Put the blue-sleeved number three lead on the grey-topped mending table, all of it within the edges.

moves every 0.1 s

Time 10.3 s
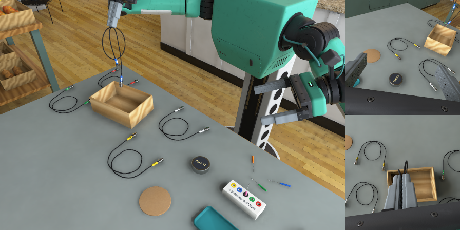C540 R452572446472582450413500549003e445583544 L552593370408538513514500599110e662642376

R470498485500504500500
R462498481500506500500
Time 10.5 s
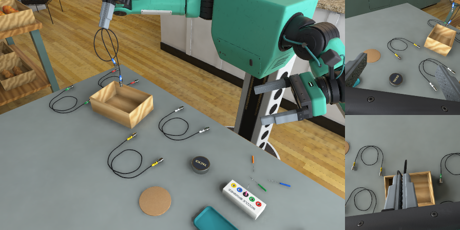C540 R446572442471582451414500551003e445582542 L552593370408538513514500599110e662642376

R458499478500506501500
R456502477499506501500
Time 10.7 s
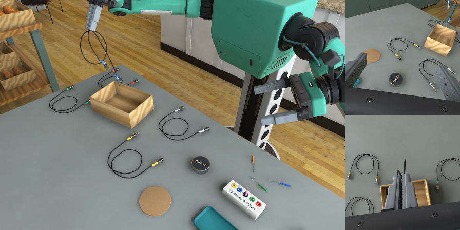C540 R439572439470583452416500554003e445581538 L552593370408538513514500599110e662642376

R455505477499507501500
R455508478499507501500
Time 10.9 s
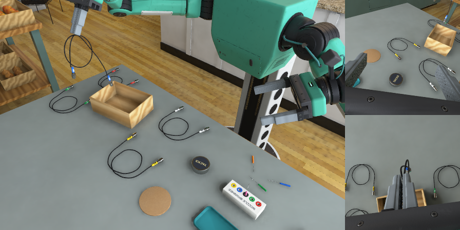C540 R426573432467583454419500559003e446580534 L552593370408538513514500599110e662642376

R457512478499507501500
R459516479500507501500
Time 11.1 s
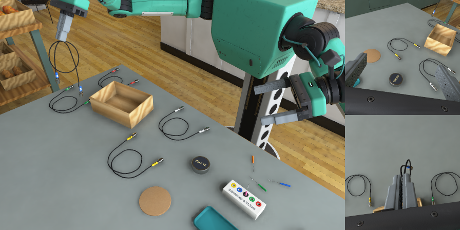C540 R416576427465582456422500563003e447580530 L552593370408538513514500599110e662642376

R464524481500506501504
R470532484499505501500
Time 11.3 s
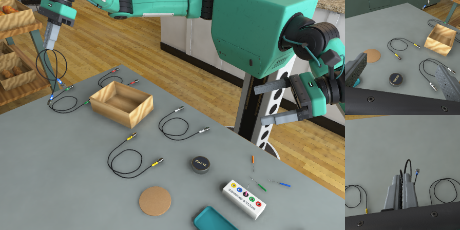C540 R408581422462583458425500567004e447581525 L552593370408538513514500599110e662642376

R479539489499503501500
R488542493
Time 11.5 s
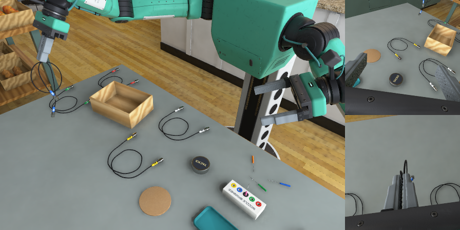C540 R403590419461582459427500568004e448585523 L552593370408538513514500599110e662642376

R496546496
R501546499
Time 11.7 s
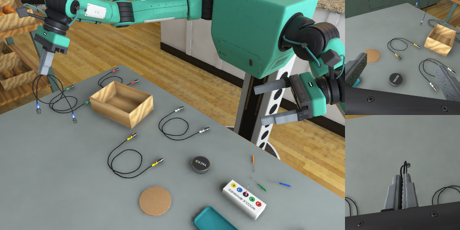C540 R401600418461582459427500568004e448590524 L552593370408538513514500599110e662642376

R504545499
R505545498
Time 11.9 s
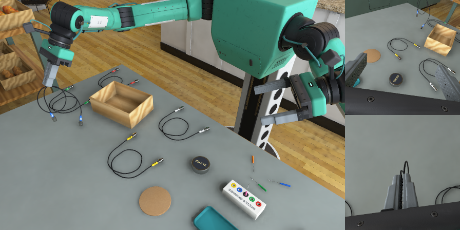C540 R402610417461582458427500568004e448596525 L552593370408538513514500599110e662642376

R507543496
R510539494
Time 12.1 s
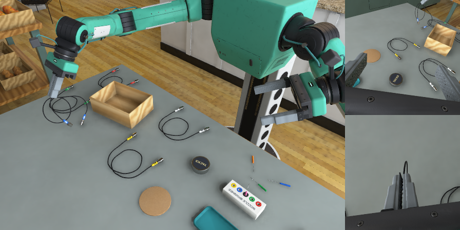C540 R403620416461582458427500569003e448601526 L552593370408538513514500599110e662642376

R512535492
R514532491
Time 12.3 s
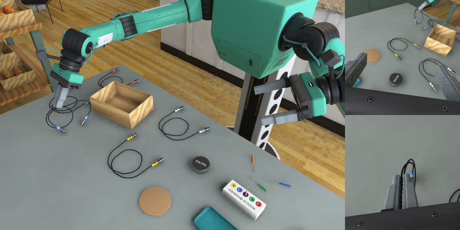C540 R405627415461582458427500569003e449605525 L552593370408538513514500599110e662642376

R516529489
R517527487
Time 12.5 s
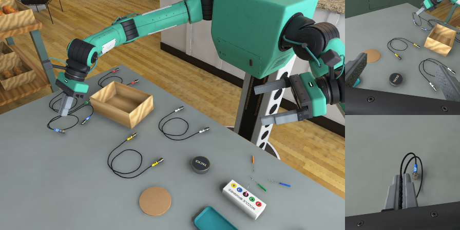C540 R409635411461582458427500569003e450608524 L552593370408538513514500599110e662642376

R518528487
R517527487
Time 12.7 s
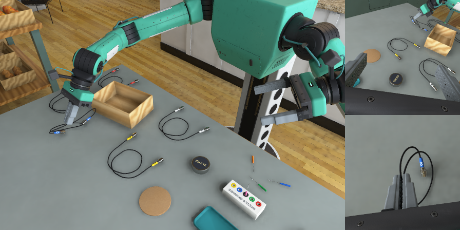C540 R413642408461582459427500569003e451611522 L552593370408538513514500599110e662642376

R518527487
R517525488
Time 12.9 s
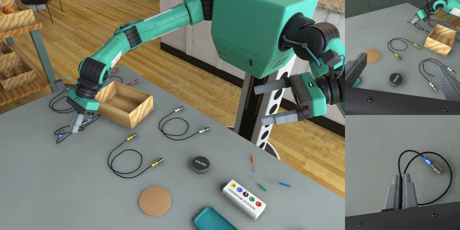C540 R417648405461582459427500569003e453614519 L552593370408538513514500599110e662642376

R515520490
R511515493
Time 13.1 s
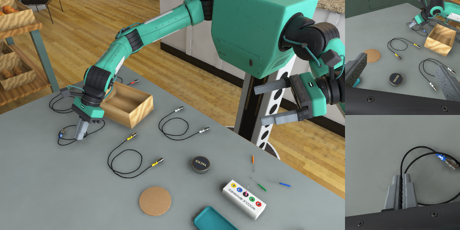C540 R420653402461582459427500569003e454617517 L552593370408538513514500599110e662642376

R506508497
hold
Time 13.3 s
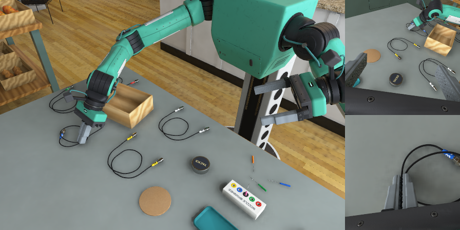C540 R421655401461582459427500569003e455618516 L552593370408538513514500599110e662642376

hold
hold
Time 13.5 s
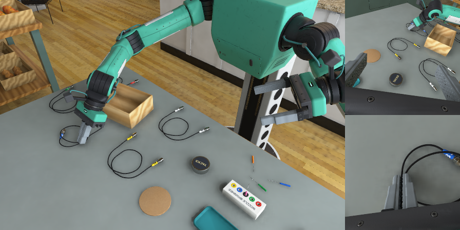C540 R421655401461582459427500569003e455618516 L552593370408538513514500599110e662642376

hold
R500499501500500500527
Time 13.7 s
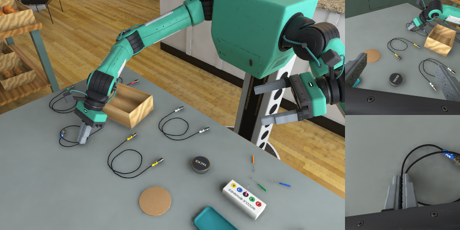C540 R421655401461582459427500569003e455618516 L552593370408538513514500599110e662642376

hold
hold
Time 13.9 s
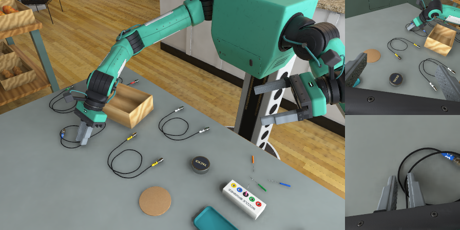C540 R421655401461582459427500569028e455618516 L552593370408538513514500599110e662642376

hold
R501493502
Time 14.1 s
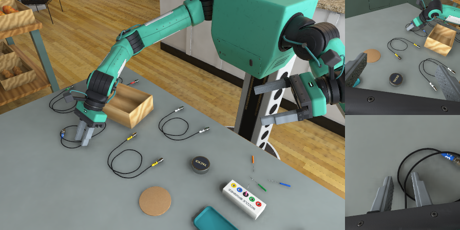C540 R421655401461582459427500569030e455618516 L552593370408538513514500599110e662642376

R502484503
R503472505500500500504
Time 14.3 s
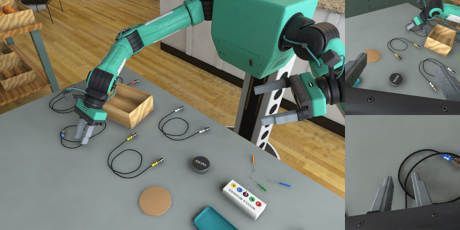C540 R422653401461582459427500569030e455617516 L552593370408538513514500599110e662642376

R505462508
R508456510500500500516
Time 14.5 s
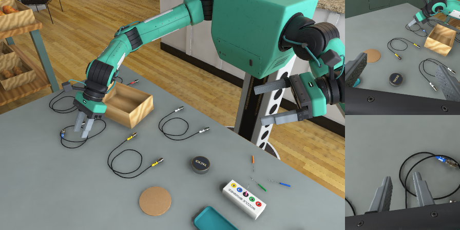C540 R422647402461582459427500569034e453613517 L552593370408538513514500599110e662642376

R511454513
R512455514500501500513
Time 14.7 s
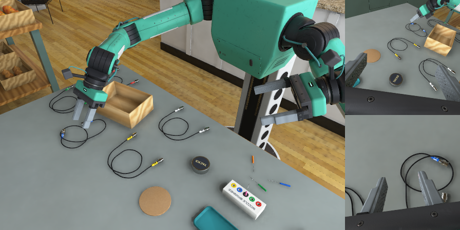C540 R425634405460582459427500569050e452609519 L552593370408538513514500599110e662642376

R512458513
R509466511500500499506
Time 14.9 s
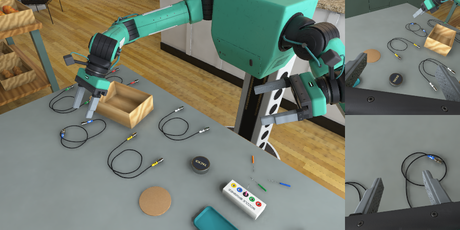C540 R428625408460582459428499569063e450605520 L552593370408538513514500599110e662642376

R507475509
R504485506500500500500
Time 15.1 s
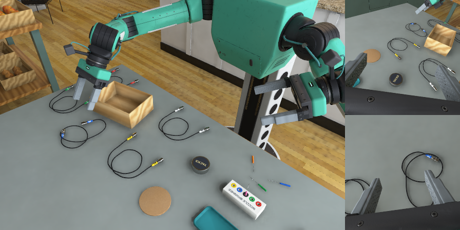C540 R429619410461582459427500569069e450603521 L552593370408538513514500599110e662642376

R502492503
hold
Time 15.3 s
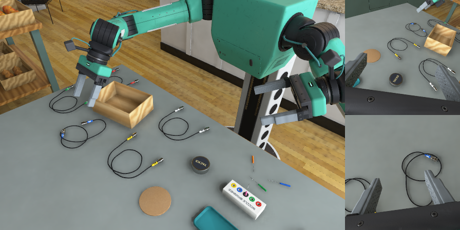C540 R430618410460582459428500569069e449602521 L552593370408538513514500599110e662642376

hold
hold
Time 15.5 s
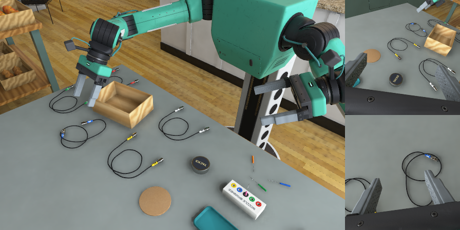C540 R430618410461582459428500569069e449602521 L552593370408538513514500599110e662642376

hold
hold
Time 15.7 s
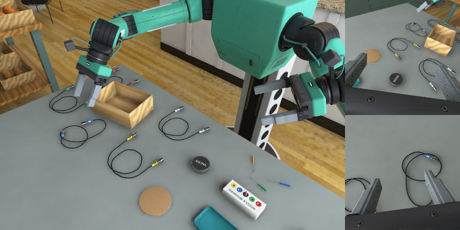C540 R430618410461582459428500569069e449602521 L552593370408538513514500599110e662642376

hold
hold
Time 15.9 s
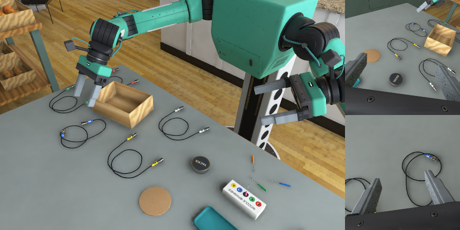C540 R430618410461582459428500569069e449602521 L552593370408538513514500599110e662642376

hold
hold
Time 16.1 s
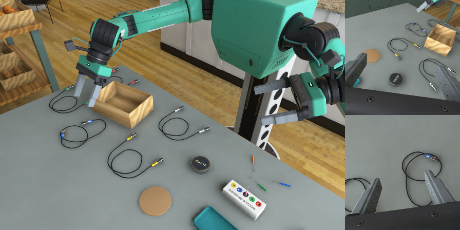C540 R430618410461582459428500569069e449602521 L552593370408538513514500599110e662642376

done
